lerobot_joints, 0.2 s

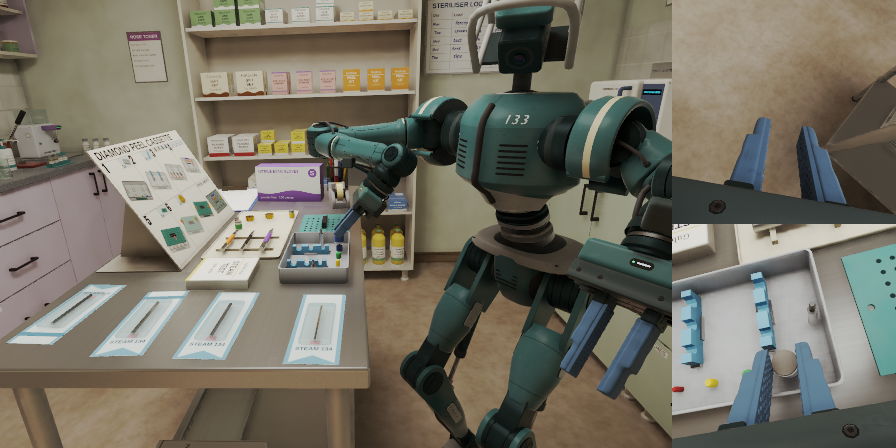R joints 87 36 -94 132 -128 112 126, 408 -169 56, 54 -36 -76, -56 -83 -1, 21. L joints 24 61 0 107 -120 82 12, 516 436 110, 64 -3 -77, -6 -100 -1, 24. Torso joints 372. Base. Camera 875 575 367, -50 -81 -32, -85 53 -3
{"right_j1.pos": 86.9, "right_j2.pos": 35.7, "right_j3.pos": -94.4, "right_j4.pos": 132.5, "right_j5.pos": -128.1, "right_j6.pos": 112.5, "right_j7.pos": 125.9, "right_grip.pos": 19, "left_j1.pos": 23.9, "left_j2.pos": 61.5, "left_j3.pos": 0.2, "left_j4.pos": 106.9, "left_j5.pos": -119.9, "left_j6.pos": 82.3, "left_j7.pos": 11.7, "left_grip.pos": 22, "t1.pos": 372.2, "forward.pos": 0.0, "left.pos": 0.0, "turn_left.pos": 0.0}

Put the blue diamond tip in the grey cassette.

{"right_j1.pos": 87.4, "right_j2.pos": 35.3, "right_j3.pos": -95.3, "right_j4.pos": 132.0, "right_j5.pos": -127.6, "right_j6.pos": 112.4, "right_j7.pos": 126.3, "right_grip.pos": 0, "left_j1.pos": 24.0, "left_j2.pos": 61.5, "left_j3.pos": 0.2, "left_j4.pos": 106.9, "left_j5.pos": -119.9, "left_j6.pos": 82.3, "left_j7.pos": 11.7, "left_grip.pos": 22, "t1.pos": 372.0, "forward.pos": 0.0, "left.pos": -0.1, "turn_left.pos": 0.0}
